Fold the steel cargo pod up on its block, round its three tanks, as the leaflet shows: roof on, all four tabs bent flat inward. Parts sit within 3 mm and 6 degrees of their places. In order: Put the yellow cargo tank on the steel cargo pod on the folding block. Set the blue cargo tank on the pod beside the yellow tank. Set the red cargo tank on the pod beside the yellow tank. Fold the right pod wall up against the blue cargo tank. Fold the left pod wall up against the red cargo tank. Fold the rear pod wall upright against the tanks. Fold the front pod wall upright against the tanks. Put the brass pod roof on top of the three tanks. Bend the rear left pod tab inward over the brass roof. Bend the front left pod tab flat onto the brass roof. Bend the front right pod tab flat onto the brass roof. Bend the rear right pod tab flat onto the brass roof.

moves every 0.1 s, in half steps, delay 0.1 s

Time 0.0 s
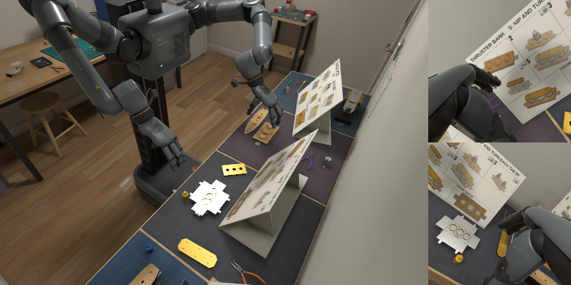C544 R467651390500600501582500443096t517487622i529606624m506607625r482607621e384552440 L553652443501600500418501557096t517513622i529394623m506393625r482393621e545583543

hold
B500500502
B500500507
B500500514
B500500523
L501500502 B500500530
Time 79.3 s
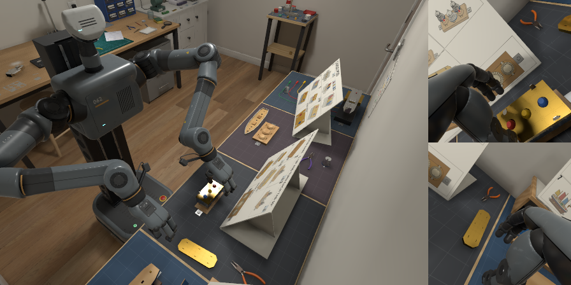C544 R466684342500600500583500445060t517509624i527585625m506585625r487540566e354631344 L513695391505600508418499557063t517494623i527415624m506415625r487460567e497613486

hold
L500502500t500501500
L500512500
L499518502
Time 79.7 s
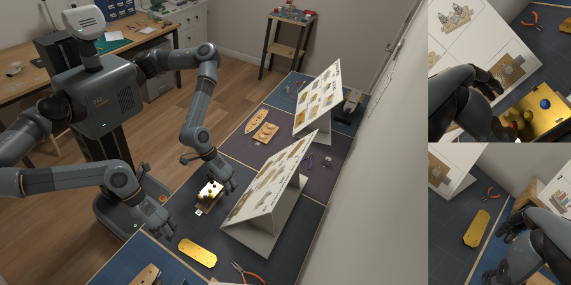C544 R466684342500600500583500445060t517509624i527585625m506585625r487540566e354631344 L514694391505600507418500557059t517490624i527415624m506415625r487460567e497612486

L499516502
L499514502
R500502500
L499508502
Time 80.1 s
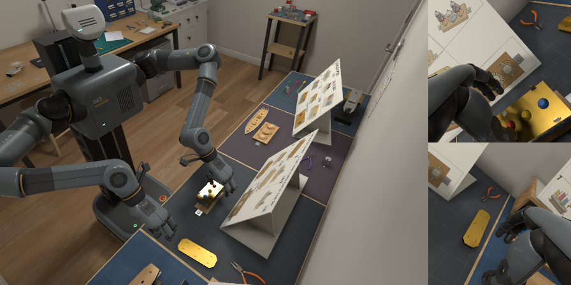C544 R466684342500600500583500445060t517509624i527585625m506585625r487540566e354631344 L514695390505600507418500557060t516491624i527415624m506415625r487460567e498613486

L499498502
L499486502t501501500e497486503
L499472502e496480505
L499472502e496484505
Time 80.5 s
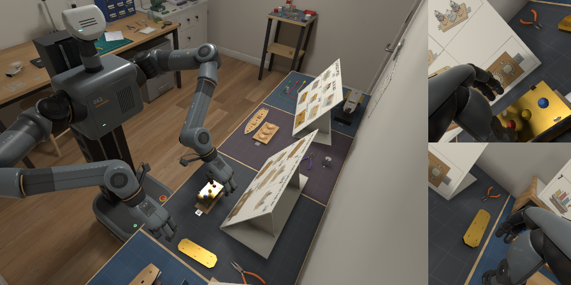C544 R466684342500600500583500445060t517509624i527585625m506585625r487540566e354631344 L514694391504600508418499557060t517491624i527415624m506415625r487460567e497612486

hold
L500498500
hold
hold
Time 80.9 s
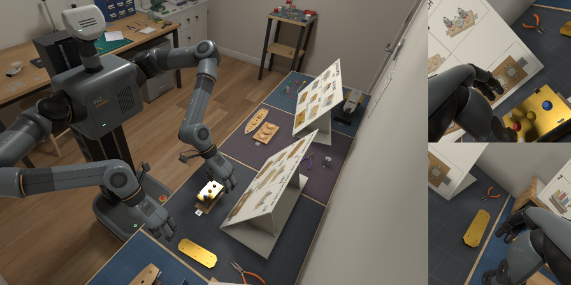C544 R466684342500600500583500445060t517509624i527585625m506585625r487540566e354631344 L514691391505600507418500557061t517492624i527415624m506415625r487460567e497610487

L485500487
L471500473
L459502461
L458502458
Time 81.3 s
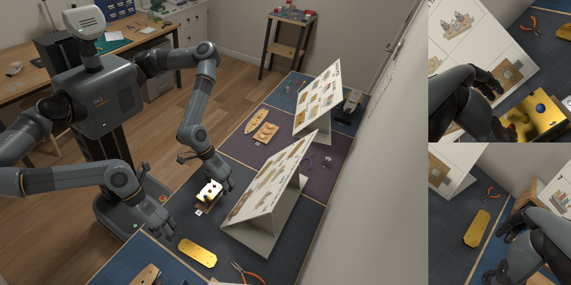C544 R466684342500600500583500445060t517509624i527585625m506585625r487540566e354631344 L510691388505600507418500557061t517492624i527415624m506415625r487460567e496611484

L461502463e485498460
L471502473e487498467
L482504484
L493510496
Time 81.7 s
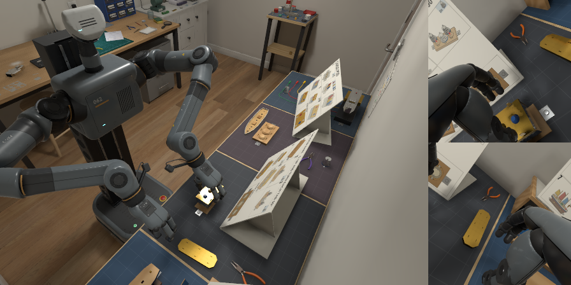C544 R466684342500600500583500445060t517509624i527585625m506585625r487540566e354631344 L503691380505600508418500557061t517492624i527415624m506415625r487460567e493611476

L500514500
L502514499
L507510496
L512510493t500498500
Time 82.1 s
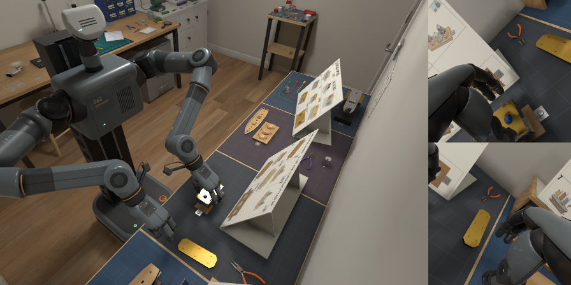C544 R466684342500600500583500445060t517509624i527585625m506585625r487540566e354631344 L502694379505600507418500557062t517493624i527415624m506415625r487460567e493613474

L512512493
L512512493t500496500
L509506496t501495500
L506498500
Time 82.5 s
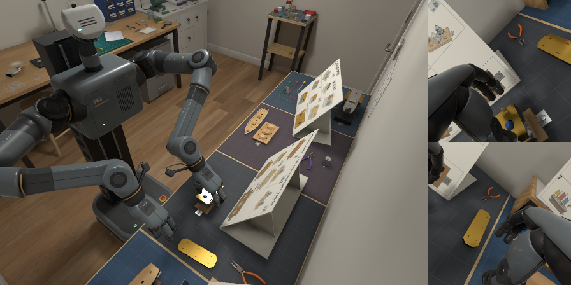C544 R466684342500600500583500445060t517509624i527585625m506585625r487540566e354631344 L504694378504600508418499557065t516496623i527415624m506415625r487460567e493614473

Lt501492500
L502500499t501491500
L502508501
L502516501t501492500
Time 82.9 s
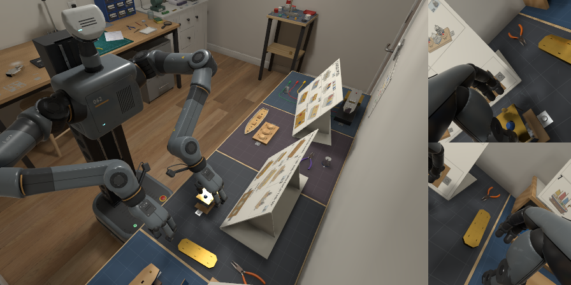C544 R466684342500600500583500445060t517509624i527585625m506585625r487540566e354631344 L504694378504600508418499557063t517494623i527415624m506415625r487460567e493614474

L502518501t501493501
L502518501
L500514500t501496501
hold
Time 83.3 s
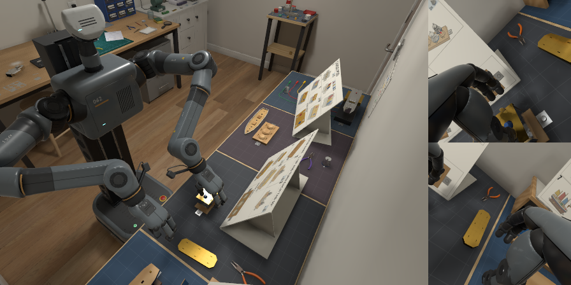C544 R466684342500600500583500445060t517509624i527585625m506585625r487540566e354631344 L504695377505600507418500557059t517490624i527415624m506415625r487460567e493615473

L502504501t501497500
L501492502
L495478509t501498500e499480510
R500498500 L486470519t500502500
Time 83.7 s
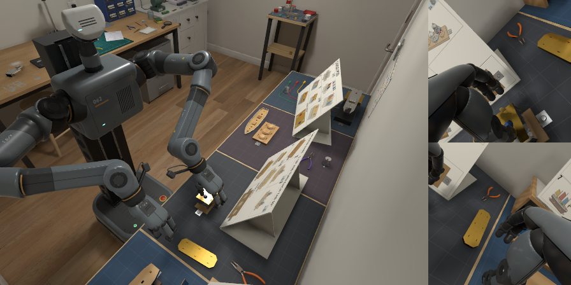C544 R466684342500600500583500445060t517509624i527585625m506585625r487540566e354631344 L504695378504600508418499557056t517488624i527415624m506415625r487460567e493615474

L474478532t500504500
L470494537
L483506522
L496514507
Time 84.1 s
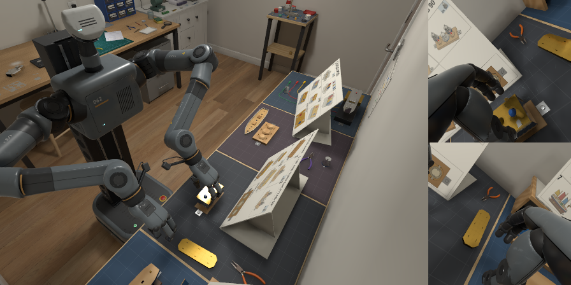C544 R466684342500600500583500445060t517509624i527585625m506585625r487540566e354631344 L500691383505600507418500557059t517490624i527415624m506415625r487460567e494610478

L500516500
L498514501
L492510506
L488512511
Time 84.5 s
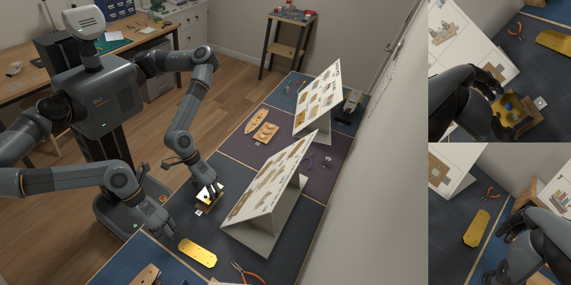C544 R466684342500600500583500445060t517509624i527585625m506585625r487540566e354631344 L499693384505600507418500557060t517491624i527415624m506415625r487460567e495612479

L486512511
L489512509i500503501e498496499
L492506506i500505501
L494500505i499507501
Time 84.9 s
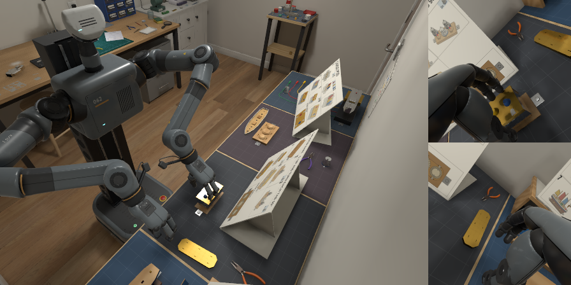C544 R466684342500600500583500445060t517509624i527585625m506585625r487540566e354631344 L497693386506600506418502557062t517491624i527411624m506415625r487460567e495611479

hold
L499504502i499508500
L499510502
L499516502
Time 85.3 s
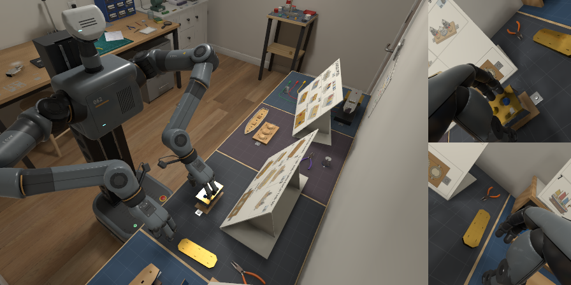C544 R466684342500600500583500445060t517509624i527585625m506585625r487540566e354631344 L496693386505600507418500557060t517491624i527414625m506415625r487460567e495611479

L499518502
L499518502
hold
L499512504i500501500
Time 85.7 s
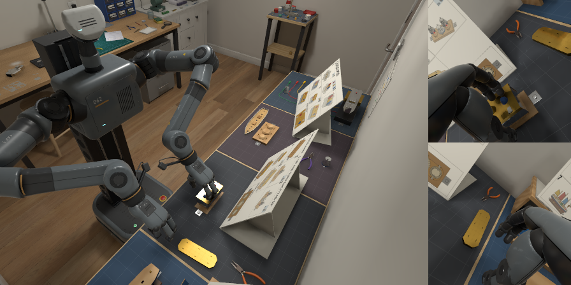C544 R466684342500600500583500445060t517509624i527585625m506585625r487540566e354631344 L496695386506600506418501557058t517491624i527418625m506415625r487460567e495612479

L499502502i500501500
L499490502i500501500
L501478502i500501500
L500470500i500498500
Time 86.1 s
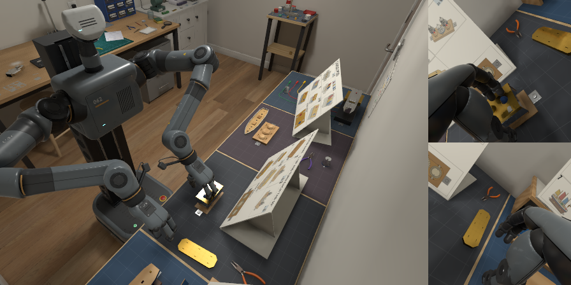C544 R466684342500600500583500445060t517509624i527585625m506585625r487540566e354631344 L496695386505600507418500557058t517491624i527418625m506415625r487460567e495612479

L500478500
Li500497500
hold
Li500499500
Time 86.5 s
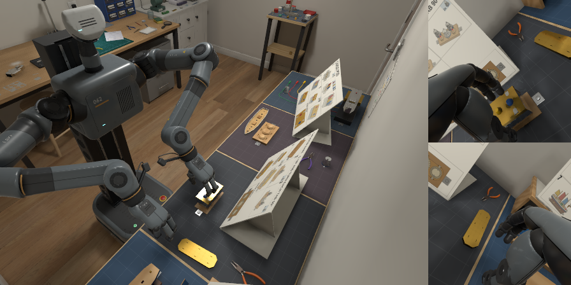C544 R466684342500600500583500445060t517509624i527585625m506585625r487540566e354631344 L496690386505600507418500557059t517491624i527416625m506415625r487460567e495610480

L503498505
L516492523498504501500e506488529
L535484544497508503500
L554478566494514505500
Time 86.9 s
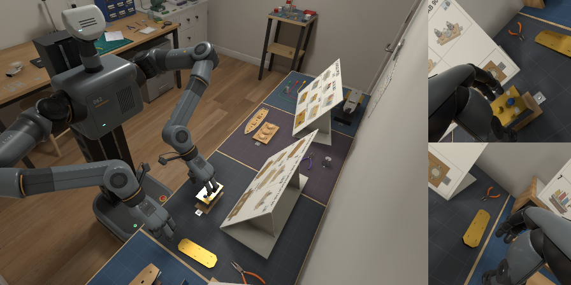C544 R466684342500600500583500445060t517509624i527585625m506585625r487540566e354631344 L498690388505600507418500558060t517491624i527415625m506415625r487460567e495609483

L566474582494518505500
L568472587494518505500e502488620
L565472584494516505500e491488610
L553476568497514503500e487492588
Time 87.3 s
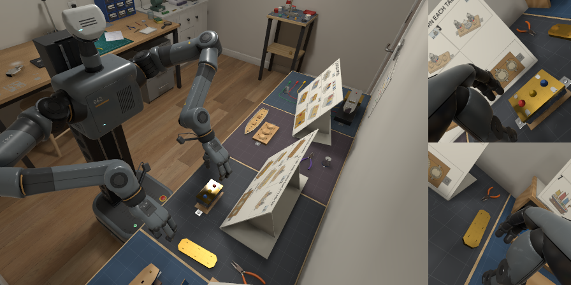C544 R466684342500600500583500445060t517509624i527585625m506585625r487540566e354631344 L511685404502600502426500567060t517491624i527415625m506415625r487460567e498606506

L538482549497510503500
L522492525
hold
hold
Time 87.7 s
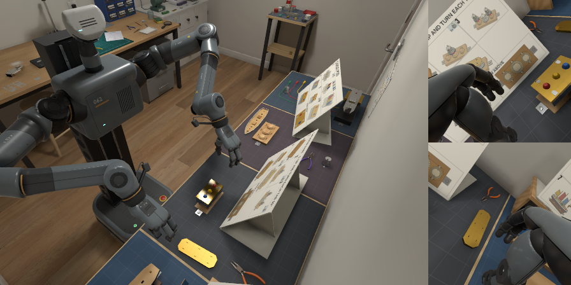C544 R466684342500600500583500445060t517509624i527585625m506585625r487540566e354631344 L519681415500600500431500572060t517491624i527415625m506415625r487460567e495606520

hold
hold
hold
L499500502
hold
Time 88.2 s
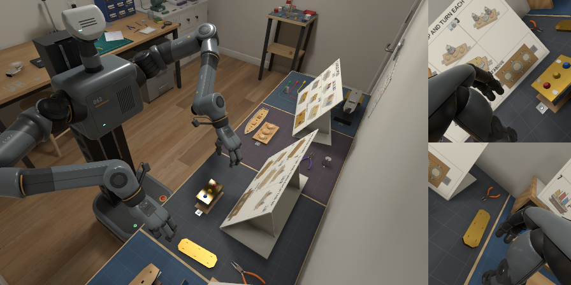C544 R466684342500600500583500445060t517509624i527585625m506585625r487540566e354631344 L519681415500600500431500572060t517491624i527415625m506415625r487460567e495606520

hold
hold
L487508488502496499500
L475516472505490497500
L461526455506484495500
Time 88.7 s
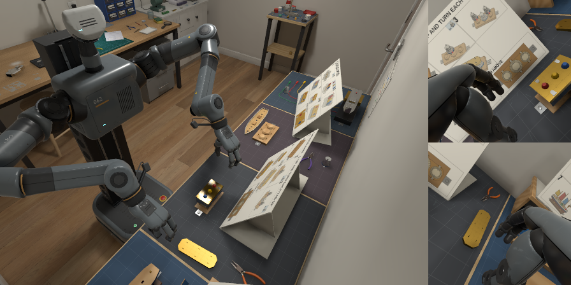C544 R466684342500600500583500445060t517509624i527585625m506585625r487540566e354631344 L517683413501600502428499570060t517491624i527415625m506415625r487460567e497606516

L452532444506480495500e511506414
L450534444506478493500e505506404
L454532451506480493500e501510411
L469532470503488497500e499514439
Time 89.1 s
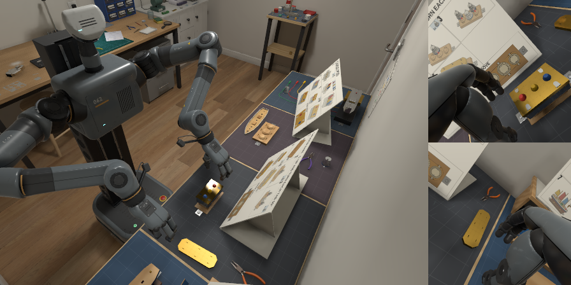C544 R466684342500600500583500445060t517509624i527585625m506585625r487540566e354631344 L508689402504600506420500559060t517491624i527415625m506415625r487460567e498607502

L487530488
L499526498500498500500
L500520500
L500518500
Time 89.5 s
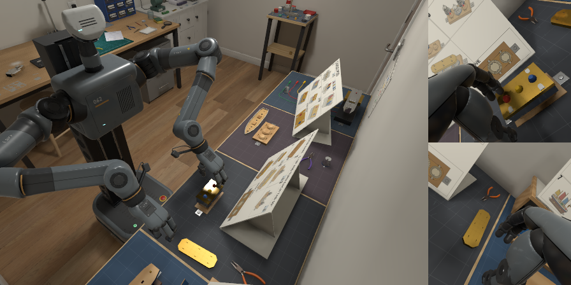C544 R466684342500600500583500445060t517509624i527585625m506585625r487540566e354631344 L505695399505600507417500556060t517491624i527415625m506415625r487460567e498610493

L499518502
L499518502
L499514502
L498504501
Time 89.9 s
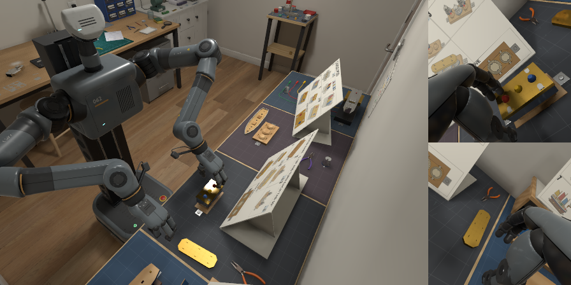C544 R466684342500600500583500445060t517509624i527585625m506585625r487540566e354631344 L505695399506600506417502556059t517491624i527416624m506415625r487460567e498611493

R501502498 L498490499
L500478487
L500470473
L496480451
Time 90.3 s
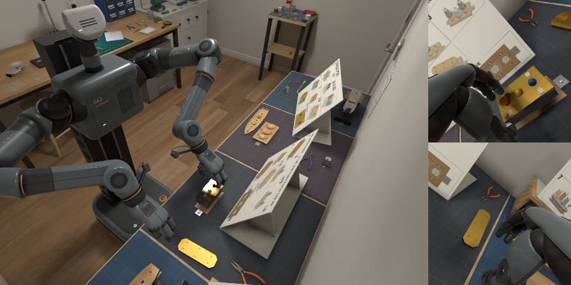C544 R466684342500600500583500445060t517509624i527585625m506585625r487540566e354631344 L505692397505600507417500556060t517491624i527415625m506415625r487460567e498610492

L496494434e485502437
R502502499 L497500424e481506430
L496502428
L496514449
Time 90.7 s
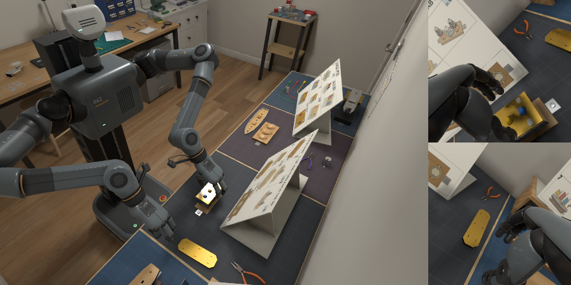C544 R466684342500600500583500445060t517509624i527585625m506585625r487540566e354631344 L504691383504600508417499556060t517491624i527415625m506415625r487460567e495610481

R499498502 L498524472
L499524489
L501520498
L502516501
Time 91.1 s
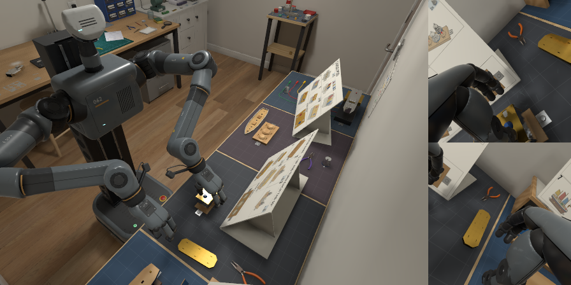C544 R466684342500600500583500445060t517509624i527585625m506585625r487540566e354631344 L504695377505600508417500556060t517491624i527415625m506415625r487460567e493614473

L499518502
hold
L501516504
L501506504
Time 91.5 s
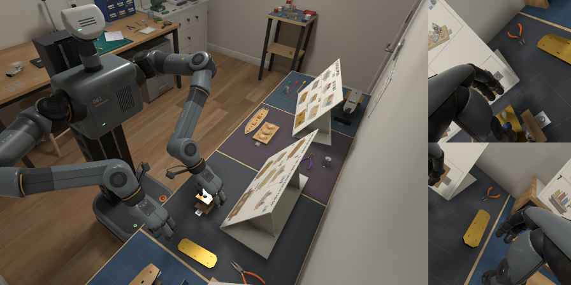C544 R466684342500600500583500445060t517509624i527585625m506585625r487540566e354631344 L504695377504600507417499556060t516492624i527415625m506415625r487460567e493615473

L501492504
L501480502t501500500
L502470501e496478505
L499478502
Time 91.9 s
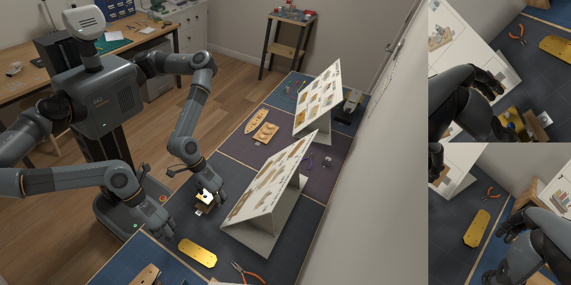C544 R466684342500600500583500445060t517509624i527585625m506585625r487540566e354631344 L504692378504600507417500556060t517491624i527415625m506415625r487460567e493613474

hold
hold
Lt499500500
L501498502
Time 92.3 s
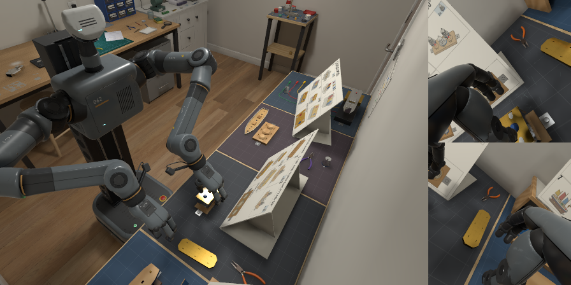C544 R466684342500600500583500445060t517509624i527585625m506585625r487540566e354631344 L504691378505600507417500556060t517491624i527415625m506415625r487460567e493612474

L506494521500504500500
L517488542498508501500
L526482566497510503500
L535478581496512505500
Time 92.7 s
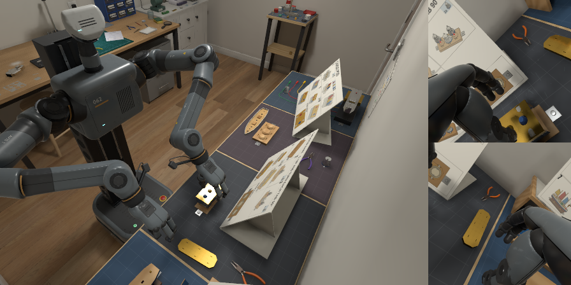C544 R466684342500600500583500445060t517509624i527585625m506585625r487540566e354631344 L507689383505600506419500559060t516491624i527415625m506415625r487460567e495611479

L537476588494514505500e514480608
L535476587495514503500e504480607
L535476587497514503500e497486603
L533478580496514505500e492492600
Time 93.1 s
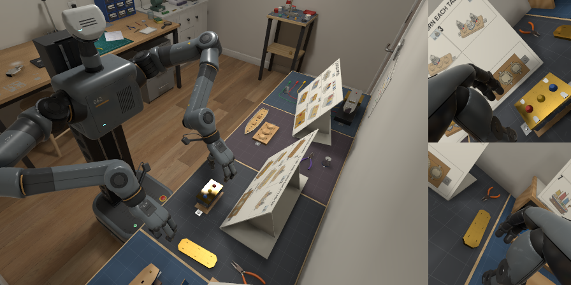C544 R466684342500600500583500445060t517509624i527585625m506585625r487540566e354631344 L514684402502600502426500567060t516491624i527415625m506415625r487460567e498607502

L526484566497510503500e488494578
L519490547499508502500
L510492522499504502500
L503496505
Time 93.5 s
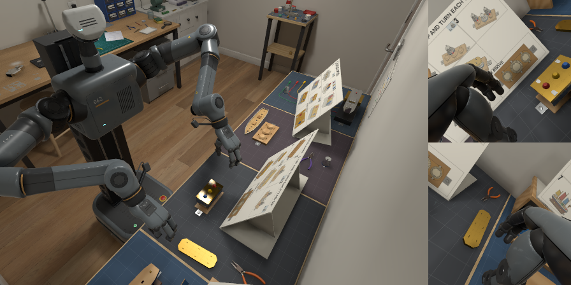C544 R466684342500600500583500445060t517509624i527585625m506585625r487540566e354631344 L519681415500600500431500573060t516491624i527415625m506415625r487460567e496606519

R499500498
R500500500
hold
hold
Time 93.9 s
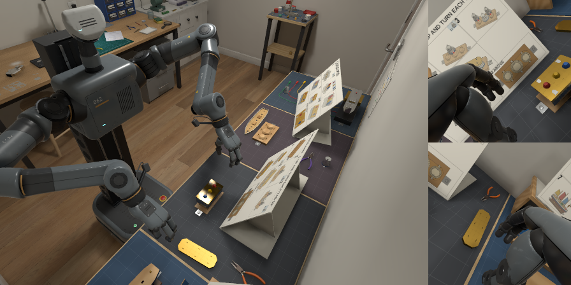C544 R466684342500600500583500445060t517509624i527585625m506585625r487540566e354631344 L519681415500600500431500573060t516491624i527415625m506415625r487460567e496606520

hold
L500500500
hold
hold
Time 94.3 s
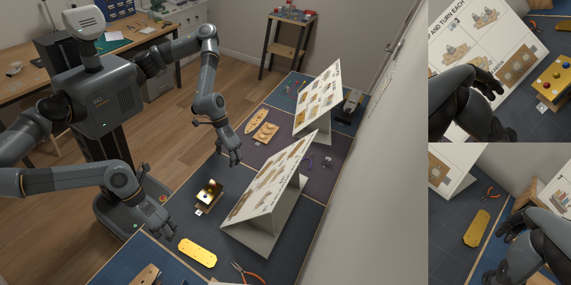C544 R466684342500600500583500445060t517509624i527585625m506585625r487540566e354631344 L519681415500600500431500572060t516491624i527415625m506415625r487460567e496606520

hold
hold
hold
